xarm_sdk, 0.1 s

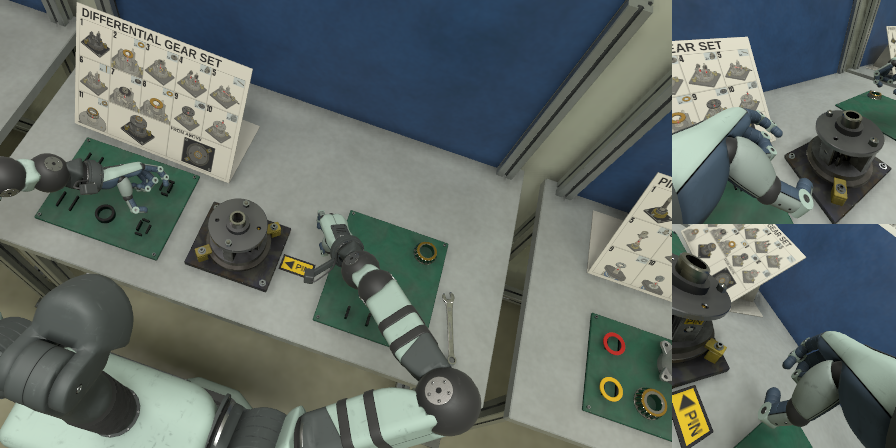R 512 -174 1010, 15 24 -96, 86 45 25, 17, tips 14 18 91, 14 58 91, 5 37 62, -8 34 55. L 455 165 1044, -13 -73 -67, -98 18 0, 39, tips 12 -4 97, 13 -75 98, 6 -36 62, -8 -34 55. Base. Camera 33 -221 2039, 45 2 -89, 31 -94 13
right.set_servo_cartesian([511.7, -173.8, 1010.4, 165.3, -8.2, 119.5])
right.set_gripper_position(180)
right.move_thumb(13.6, 17.8, 90.7)
right.move_index(14.1, 58.0, 91.5)
right.move_middle(5.2, 36.9, 62.0)
right.move_ring(-8.4, 34.2, 55.2)
left.set_servo_cartesian([454.6, 165.4, 1044.3, 180.0, -48.2, -100.1])
left.set_gripper_position(410)
left.move_thumb(12.3, -4.0, 96.7)
left.move_index(12.6, -74.9, 97.7)
left.move_middle(5.5, -36.1, 62.1)
left.move_ring(-8.3, -33.9, 55.2)
base.move(0.0, 0.0, 0.0)

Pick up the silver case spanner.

right.set_servo_cartesian([509.1, -205.0, 1002.5, 167.0, -8.3, 109.7])
right.set_gripper_position(156)
right.move_thumb(13.9, 19.6, 90.4)
right.move_index(14.0, 56.0, 91.0)
right.move_middle(5.2, 36.8, 62.0)
right.move_ring(-8.4, 34.2, 55.1)
left.set_servo_cartesian([454.5, 165.4, 1044.1, 179.9, -48.3, -100.0])
left.set_gripper_position(413)
left.move_thumb(13.1, -3.8, 97.5)
left.move_index(12.7, -74.5, 97.6)
left.move_middle(5.6, -36.1, 62.2)
left.move_ring(-8.3, -33.7, 55.2)
